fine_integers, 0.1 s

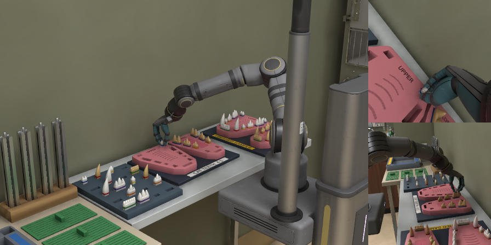R 552 68 853, -3 -5 -100, 100 9 -3, 8, tips 13 26 104, 17 48 105, 3 46 106. Base. Camera -822 1307 1605, 67 -66 -34, -70 -71 0
55183,6802,85281,21091,23127,-867,836,1310,2598,10447,1725,4757,10503,315,4630,10600,0,0,0

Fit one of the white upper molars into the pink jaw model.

55193,6751,84875,21094,23127,-863,0,1305,3355,10261,1704,4336,10351,344,4255,10430,14,-5,-1
